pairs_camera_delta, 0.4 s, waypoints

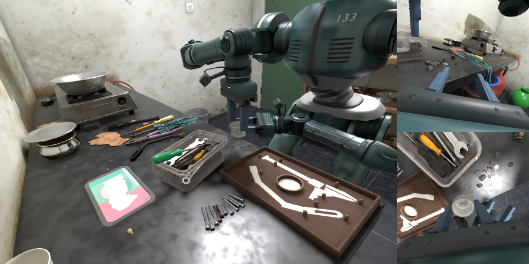R 112 -26 573, 10 89 45, -35 -39 85, 51. L 134 -24 718, -98 2 18, 15 -45 88, 62. Base. Camera 330, -9 -89 -44

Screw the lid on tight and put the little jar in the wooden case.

R: position x=+47 y=+43 z=-92 rotation rx=-0.1 ry=+1.2 rz=-0.1 grip=-21 | L: position x=+13 y=-7 z=+0 rotation rx=+0.7 ry=+5.0 rz=+2.9 | base forward=+0 left=+0 turn_left=+0.0
